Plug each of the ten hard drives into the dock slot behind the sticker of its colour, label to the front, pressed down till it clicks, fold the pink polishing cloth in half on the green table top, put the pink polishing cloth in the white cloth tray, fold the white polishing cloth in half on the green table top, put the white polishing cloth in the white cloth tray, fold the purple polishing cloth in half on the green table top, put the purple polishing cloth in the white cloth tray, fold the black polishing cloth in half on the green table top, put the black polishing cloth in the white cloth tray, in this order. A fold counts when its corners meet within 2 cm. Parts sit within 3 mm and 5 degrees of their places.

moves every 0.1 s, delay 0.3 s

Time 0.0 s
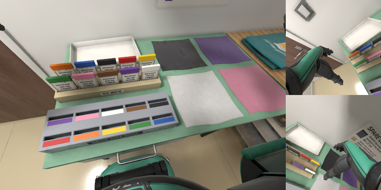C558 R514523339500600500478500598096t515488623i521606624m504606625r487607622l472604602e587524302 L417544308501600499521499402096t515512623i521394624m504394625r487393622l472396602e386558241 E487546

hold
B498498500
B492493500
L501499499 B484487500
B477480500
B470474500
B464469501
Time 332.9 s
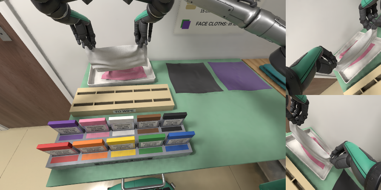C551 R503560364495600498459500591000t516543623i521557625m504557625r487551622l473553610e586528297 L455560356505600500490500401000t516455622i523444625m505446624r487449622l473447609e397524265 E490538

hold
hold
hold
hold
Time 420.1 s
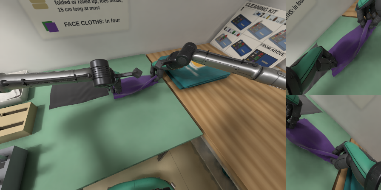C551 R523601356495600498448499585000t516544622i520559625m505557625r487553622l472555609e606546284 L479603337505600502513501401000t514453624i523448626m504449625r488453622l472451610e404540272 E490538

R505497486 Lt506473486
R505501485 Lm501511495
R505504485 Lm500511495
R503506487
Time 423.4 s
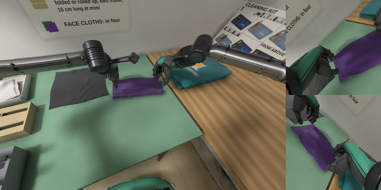C551 R527592345495600498448499585041t515519624i521575625m504575625r487576622l472577609e612543277 L477593342505600502513501401036t515478625i521428625m504427626r487427622l473426609e404536272 E490538

R499501504501500501500 L500501505502500500500t500502500i500498500m500498500r500498500l500498500
R498502508503500502500e499498501 L500501511503500500500i500498500r500498500e504498503
R497504515504500502500 L500501520504500501500
R496506522504500502500 L499501529504500501500
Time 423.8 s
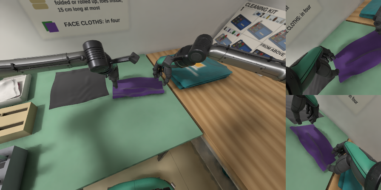C551 R527592346495600498448499585042t515518624i521575625m504575625r487576622l472577609e612543278 L477593343505600503513502401039t515480624i521426625m504426626r487426622l473423609e404537272 E490538

R495510525503500502500 L498505533504500501500
R496511525503500502500 L498507533504500500500
R496510517504500502500 L498508524504500500500
R498508509504500502500 L498508513504500501500
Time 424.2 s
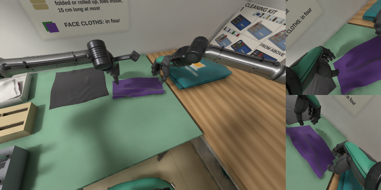C551 R525594354492600503448493585042t515518624i521575625m504575625r487576622l472577609e609544280 L477595354504600508513507401041t515481624i521425625m504425626r487425622l473423609e408537275 E490538

R499510503 L499511504503500501500e502503501
R500513501 L500513501
R500514500 L499513500
R500511500 L499509500
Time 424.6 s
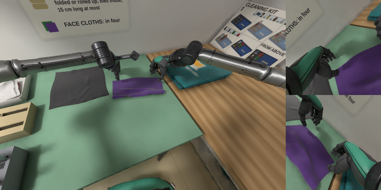C551 R524599360490599508448488585042t515518624i521575625m504575625r487576622l472577609e607547282 L476600361503599512512512401041t515481624i521425625m504425626r487425622l473423609e411540277 E490538

R498505502 L499505500
R497501503 L498501499
R496501505 L497502499t501501500
R496501507t501502500 L497501500
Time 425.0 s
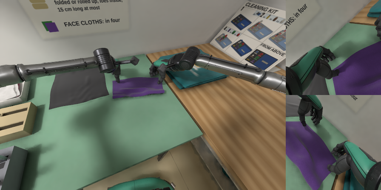C551 R524603360490599508448488585043t515518624i521575625m504575625r487576622l472577609e607548282 L476603361503599512513512402041t515481624i521425625m504425626r487425622l473423609e412541277 E490538

R496501507 L497501500
R496501506t501503500 L496501500t499502500
R496501506t501504500 L496501500t498502500
R496501506 L496501500
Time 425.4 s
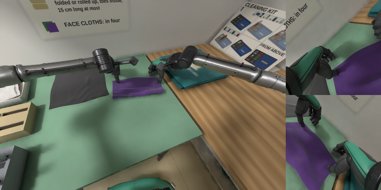C551 R522603362490599507448488585044t515516625i521575625m504575625r487576622l472577609e605549284 L475603361504599512513512401041t517481624i521425625m504425626r487425622l473423609e411541277 E490538

R496501506 L497501500t497501500
R496501506 L497501500t497501500
R496501506t500503499 L497501500
R496501506 L496501500t497501500
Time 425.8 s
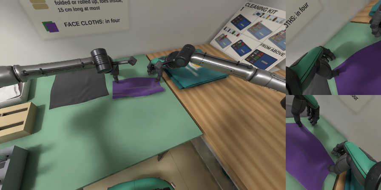C551 R521603365490599507448488585042t515518625i521575625m504575625r487576622l472577609e603549286 L474603361504599512513512402042t516482624i521425625m504425626r487425622l473423609e410541276 E490538

R497501504
hold
hold
Rt499500500
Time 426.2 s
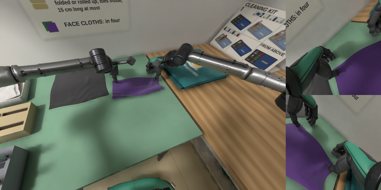C551 R519603366490599507448488585040t515520624i521575625m504575625r487576622l472577609e601549287 L473603361504599512513512402042t515482624i521425625m504425626r487425622l473423609e409541275 E490538

Rt499500501
R500500500t499499501
R500497500 L499498500
R500494500500501500500t499496500i500502500m500502500r500502500l500503500 L500494500t499504501i500497500m500497500r500497500l500497500
R500493499498503499500t500495500 L500493499498502500500
R500493497495505498500t500497500i500502500m500502500e497493504 L501494496495505500500t501502500
R501494493494506497500e498492503 L503495493494507499500
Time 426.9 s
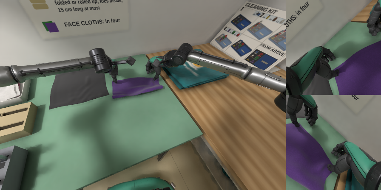C551 R519602366490599507448488585041t515520625i521575625m504575625r487576622l472578609e601549287 L473602361503599512513512401042t514482624i521425625m504425626r487424622l473423609e409541275 E490538

R504495489494507497500 L505495490494507499500t501499500
R506496487494507497500 L507496488493507500500t501499500
R507498488494507497500 L508498488493507500500
R505499491494507497500 L507500492493507500500
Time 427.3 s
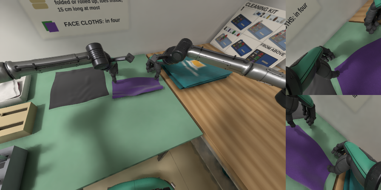C551 R520600364493600501455496589047t515516625i521577625m504578625r487578622l472580609e601547288 L474600358505600505505504400048t514485625i521422625m504422626r487422622l473420609e408539275 E490538

R504500495494507497500 L504501495493507500500e502495502
R501500497496504498500 L502500498
hold
R500499500
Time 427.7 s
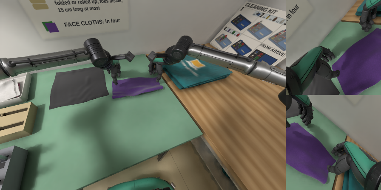C551 R523599360497600493465505593047t515516625i521577625m504578625r487578622l472580609e601546288 L477599354504600494494494400047t515484625i521422625m504422626r487422622l473420609e409538275 E490538

hold
hold
hold
hold
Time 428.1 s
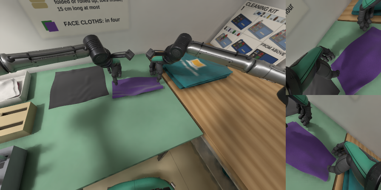C551 R523599359498600492466507594047t515516625i521577625m504578625r487578622l472580609e600545288 L477599353504600493493493400047t515484625i521422625m504422626r487422622l473420609e409537275 E490538

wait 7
R500503500t500498500i500502500m500502500r500502500l500502500 L500503500t500502500i500498500m500498500r500498500l500498500
R500506501 L500506501
R499508501 L500508501
R499507501 L500507501
R500506500 L500506500
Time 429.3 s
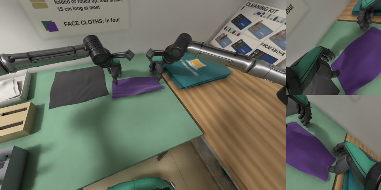C551 R523600359498600492466507594048t515515625i521578625m504579625r487579622l472581609e600546288 L477600354504600493493493400049t515485625i521421625m504421626r487421622l473419609e409538276 E490538

R500504499t501501500r500499500l500498500 L500504499t500499500m500501500r500502500l500502500
R500502498t501506500i500498500m500498500 Lt501494499i500503499m500502499
R500501498t500503500r500497500l500498500 L500501498t501490499i500505500m500503500r500503500l500503500
R501500498499500500500t500503500l500498500 L500501497t501485497i500508499m500505499
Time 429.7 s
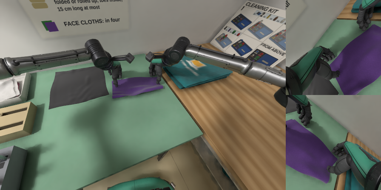C551 R523603360498600492466507594050t515514625i521579625m504580625r487580622l472582609e600547288 L477603354504600493493493400050t515486625i521421625m504420626r487420622l473418609e410539276 E490538

R501500498t500508499i500495500m500496500r500494500l500494500 L500501497499500499500t500488498i500507499m500505499r500504500l500503500
R501500498t501515497i500492499m500494499 L500501497t500489498i500507499m500507499r500507500l500507500
R501500497t501516497i500491499m500494499r500495500l500495500 L500500498499500500500t500497500i500503500m500505500r500507500l500507500
R501500497499500499500t501514497i500491499m500493499r500495500l500495500 L500500497t500499500i500503500m500504500r500506500l500506500
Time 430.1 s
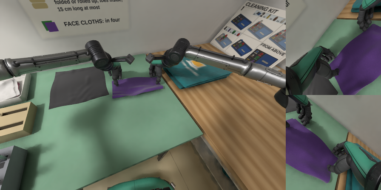C551 R523603359498600491466508594042t515520624i521576625m504578625r487576622l472578609e600547288 L477603353505600493493493400030t516471622i521428624m504424624r487424622l473422609e409539275 E490538

R501500498t500505499i500495499r500495500l500495500 L500499497499500500500t499510502i500499501m500500501r500501500l500501500
R501499498499500500500t499489503i500503501m500500501r500500499l501500500 L500500497499500500500t499507502i500498501r500502500l500502500
R501499498t499491503i500503501r500498500l500499500 L500500498499500500500t500500501i500501500m500500501r500502500
R501500498t500499501i500500501m501500500r500497500l500497500 L500500498t501490498i500505499m500502499
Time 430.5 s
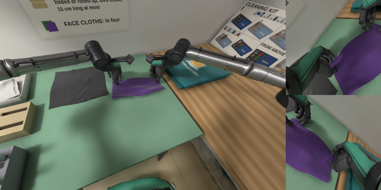C551 R523603358498599490466509594015t516537621i521565624m504570624r487569622l472571609e600547288 L477603352505600492493492401025t515469623i521431625m504429625r487431622l473429609e409539275 E490538

R501500498t500499500m500495500r500498500l500498500 L500501497t501485496i500508498m500504499l500502500
R501501497t500502500i500499500m500498500r500497500l500497500 L500501497t502483495i500509498m500506499r500502500l500502500
R501500497t499499501i500499500 L500500497t501491498i500505499l500502500
R501501497i500497500m500495500r500499500 L500500497t501490497i499506499m500505499r500503500l500502500
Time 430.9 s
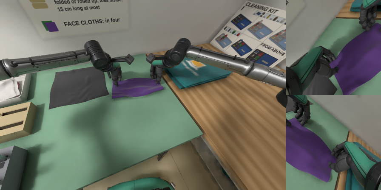C551 R524603357498599490466509594023t516530624i521567625m504570625r487566622l472569609e601547287 L477603351505599491493491401017t516464622i521434624m504430624r487433622l473431609e408539275 E490538

R501501497t500504499m500497500r500498500l500497500 Lt500494498i499505499m500504499r500503500l500503500
Rt500501500i500499500m500498500r500500499l501500500 L500500499t500498500m500503500r500503500l500504500
Rt500502500r500498500l500498500 Lt498519506i501495503m500500502r500499500l500499500
Rt500506498i500497499m500497499r500497500l500497500 Ll500498500
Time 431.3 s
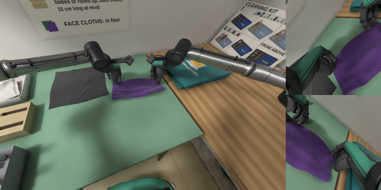C551 R524603356498599490466509594021t515530624i521565625m504568625r487564622l472566609e602547287 L477603350505599491493491401000t517452618i520441623m504436623r487436622l473434609e408539275 E490538

Rt500499500i500500501m500499500r500500501l500499500 Lt499514504i501495502
Rt500496501i500500501m500496500r500502500l500502500 Li500495501m500499501
Rt500495501i500501500m500496500l500503500
Rr500502500l500503500 Lm500500501r500501500l500501500
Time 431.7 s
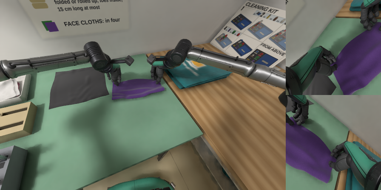C551 R524603356498599490466509594016t515534623i521563625m504567625r487562622l472564609e602547287 L477603350505599491493491401017t515469624i521439625m504436625r487435622l473433609e408539275 E490538

R500500500499500499500t500497500i500503500m500499500r500503500l500503500 L499500500499500500500t500502500i500493501m500496501r500498500l500498500
R499498500497500499500t500499500i500501500m500499500r500501500l500501500 L497499499497500500500t500499500i500495501m500498501r500501500l500501500
R500498499496500499500t500495500i500505500m500504500r500504500l500504500 L497499499496500500500t500505500i500490500m500493500r500495500l500495500
R500498498496500499500t500499500i500502500m500501500r500501500l500501500 L498499498496500500500t500502500i500494500m500496500r500498500l500499500
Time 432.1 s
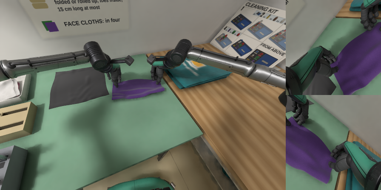C551 R524603356498599489466509593021t515529624i521564625m504565625r487565622l472568609e602547287 L477603350505599491493491401020t515471625i521436625m504436626r487435622l473433609e408539275 E490538

R501498497t500495500i500505500m500506500r500505500l500505500 L499499497t500505500i500492500m500493500r500495500l500495500
R501498497499500499500t500498500i500502500m500504500r500502500l500501500 L500499497t500502500m500495500r500498500l500498500
R502499497t500494500i500505500m500506500r500505500l500506500 L500500496t500506500i500492500m500494500r500494500l500494500
R501499496501500500500t500494500i500506500m500505500r500506500l500506500e504496497 L500500496501500500500t500507500i500491500m500495500r500493500l500493500
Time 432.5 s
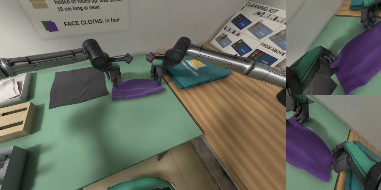C551 R524602355500599484466515593027t515526624i521568625m504568626r487569622l472571609e600546288 L476602349505599486493486401030t515474625i521429625m504430626r487432622l473430609e408538275 E490538

R501500496503500501500 L500501496503500500500m500498500r500495500
R501501498506500502500m500502500 L500502497505500500500m500499500
R501504498506500502500 L500503498506500500500i500501500
R501503499506500503500 L500503499506500500500
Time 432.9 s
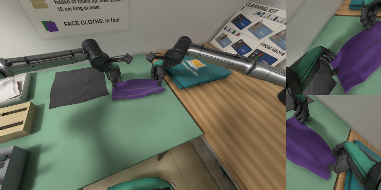C551 R524602354500599485466514593039t515520624i521574625m504574626r487575622l472577609e602545287 L476603348505599487493487401043t515480625i521421625m504424626r487425622l473423609e406538274 E490538

R500502499504500502500 L500503499504500500500i500503500
Li500503500
Rm500501500 L500502500i500504500
hold
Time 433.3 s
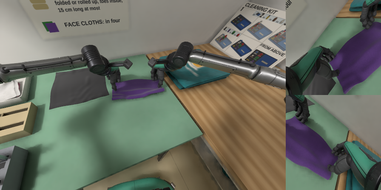C551 R525603354497600494466505594042t515518624i521576625m504575625r487576622l472578609e605547285 L475603348505600496493496400045t515482625i521420625m504424625r487424622l473422609e404540272 E490538

Li500504500
L500502499500500500500i500505500
R500501500501500500500r500499500 L500502499501500500500t501499500i500503500m500501500r500501500
Rt500503500i500499500r500495500l500495500 Li500501500m500501500r500502500l500502500
R500501499t501507499i500497500m500499500r500494500 L500502498t501493499i500503500m500502500r500505500l500506500
R501500498t501514498i500493499m500497500 L500502498t501485497i500507499m500504499
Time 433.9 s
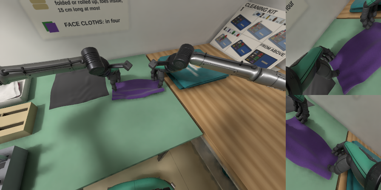C551 R525604354497600495466504594042t515518624i521575625m504575625r487576622l472578609e605547284 L475604348505600497493498400044t515482625i521423626m504425625r487424622l473422609e404540272 E490538

R501500498499500500500t502520495i500489498m500494499l501498500 L500502498t502478495i500511498m500506499
R501501498t502521494i500488497m500492498r500498500l501497500 L500502497t502476493i500515497m500507498r500503500l500502500
R500500498t501512497i500492499m500492499r500496500l500496500 Lt501484496m500506499r500504500l500504500
R501500497t499498502i500499501m500496501r500495500l500495500 L500500497t500493498i499509498m500506499r500505500l500505500
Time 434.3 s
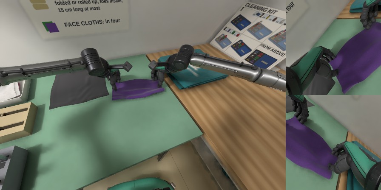C551 R525604353497600495466503594023t516532622i521568624m504573625r487570622l472573609e605547284 L476604347505600498493498400025t516468622i521427625m504429625r487429622l473427609e404540272 E490538

Rt498484506i500508503m500503502r501500500l500500499 L500500497499500500500t500501502i500504500m500504500r500505500l500506500
R501500498499500500500t498490504i500504502m500502501r500497500l500497500 Lt499504502r500505500l500505500
R501500498t499492502i500502501m500501501r500499500l500499500 L500500498t499506503i500500501m500501501r500504500l500504500
R501500498t500498501r500498500l500498500 L500500498m500501501r500503500l500503500
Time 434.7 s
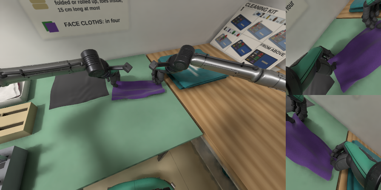C551 R525604352497600495466504594014t516537622i521564624m504568625r487566622l473568609e606547284 L476604346505600497493497400002t517455619i521438623m504436623r487435622l473433609e403540271 E490538

R501501497t500503499i500498499m500499500r500498500l500498500 L500500497499500500500t500504502r500502500
Rt501509498i500496499m500497499l500498500 Lt500504502i500500501r500502500l500502500
Ri500496499r500498500 Lt500504501r500502500
Rl500499500 Lt499504501l500502500
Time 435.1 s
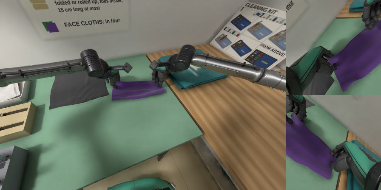C551 R525603352497600494466504594022t515531624i521566625m504570626r488564622l472566609e606547283 L475604345505600497493497400008t516460622i521437624m504437625r487439622l473437609e403540271 E490538

Rt499492502i500501501m500496501r500502500l500502500 Lr500502500
Ri500502501 Lt500503501i500499500
Rm500496501
Rm500496499 Lt500503501m500500501
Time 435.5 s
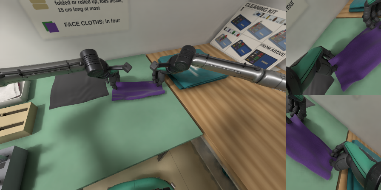C551 R525604351497600494466504594014t516537623i521563625m504568625r488563622l472565609e606547283 L475604345505600496493497400012t515465623i521437625m504438625r487441622l473439609e403540271 E490538

Rm500495499
Rt500502500i500499500m500497499r500496500l500496500 L500501499t500499500i500501500m500501500
R501501499t501507498i500497499m500497499r500494500l500494500 L500501498
R501501498t501512497i500494499m500496499 Lt500496499i500503499m500502499
R501501497t502517494i499491497m500495498 L500501497t501492498i500506499m500503499
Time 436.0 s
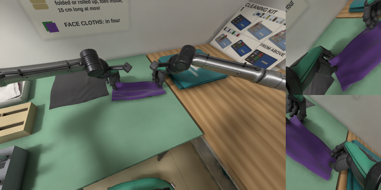C551 R525603351497600494466504594020t515530624i521564625m504566626r487565622l472567609e606547283 L475604345505600496493497400014t515466624i521436625m504438625r487442622l473440609e403540271 E490538

R501500498499500500500t502521492i499488496m500494498 Lt501486495i499509497m500504498
R501500498t502517492i499489496m500494498r500499500l500499500 L500501498t502481492i499511496m500506498l500501500
Rt502516492i500489496m500495498 L500500498t502480491i499512496m500506498r500501500e500496500
R500499498t502517492i500488496m500496499r500498500l500498500 L500500497i500512496m500506498l500501500
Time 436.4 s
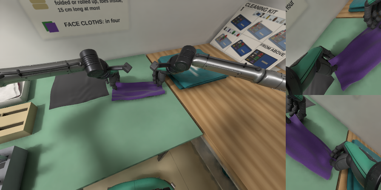C551 R526604351497600494466505594001t516544621i521558624m504561624r487559622l472561609e607547283 L475604344505600496493496400006t516460622i521439625m504440624r487442622l473440609e402540271 E490538

R500499498i500487495 Lt502482491m501507498l500501500
R501500498i499486495m500496499r500498500l500498500 L499500498t502481490i500514495m501508497r500502500l500502500
R501500498t502517492r500498500l500498500 L499500498t502481491
Ri499485495m500496499
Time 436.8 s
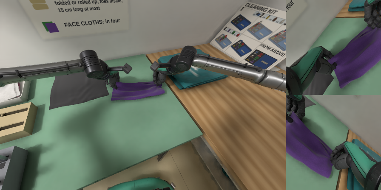C551 R526604350497600493466505594000t516547620i521559624m504557623r487558622l472559609e607547282 L475604344505600496493496400000t516455621i521440624m504441624r487443622l473441609e402539271 E490538

Rm500496499r500498500l500498500 Li498515495m500508497r500501500l500501500
Rt502518491i499484494m500495498 Lm500509497r500501500l500501500
Ri498483494r500498500 Lt502480490l500501500
Rl501499500 Li500516494r500501500l500502500
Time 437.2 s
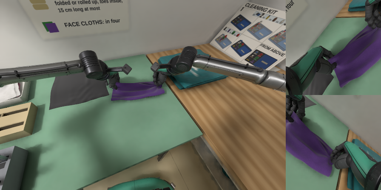C551 R526604349497600493466505594000t517547620i522559625m504556623r487555622l472557609e607547282 L475604343505600496493496400000t516455621i521440625m504441625r487445622l473443609e402539270 E490538

Rt502519490m501495498 Li500516494m501509496r500501500
Ri498483493r500499500l500499500 Lt502479490r500501500
R500500500l500499500 Lr500501500
hold
Lt502479489i498517493m500510496
R500499500 L500500500r500501500l500501500
R500496500 L500497500
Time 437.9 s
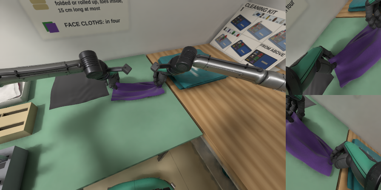C551 R526604350496600493466505594000t516547621i521558625m504555623r487553622l473555609e607547282 L475604343505600496493496400000t516454622i521440625m504442625r487447622l473445609e402539271 E490538

R500493500 L500494500
R501489500 L500490499
R501487500 L500487499
R500486500 L500485500
R500488500 L500487500
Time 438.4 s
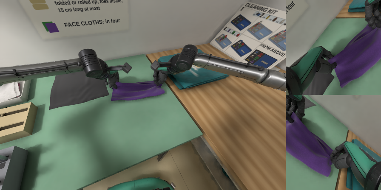C551 R526601349496600493466505594000t516547621i521558625m504555623r487553622l473554609e607546282 L475601343505600496493496400000t516454622i520440625m503442625r487448622l473446609e402538270 E490538

R500493499 L500493500
L499498500
hold
hold
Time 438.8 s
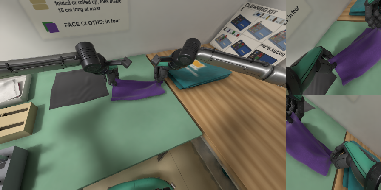C551 R526597350497600493466505594000t516547621i521558625m504555623r487553622l473554609e608545282 L475597343505600496493496400000t516454622i520440625m503442625r487448622l473446609e401536270 E490538

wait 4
R500497499 L499498499
R501494498 L500496498
R501489496 L500492496
R501484494 L501489494
R501479493 L501486492
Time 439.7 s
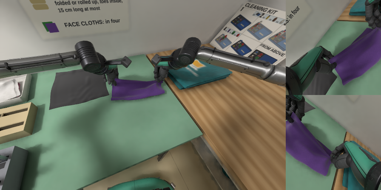C551 R526596349496600493466505594000t516547621i521558625m504555623r487553622l473554609e608544282 L475597343505600496493496400000t516454622i520440625m503442625r487448622l473446609e401536270 E490538

R502476491 L501484491
R502478492e504489498 L501485491
R501481493 L501487493e498491498
R501487495 L501491495
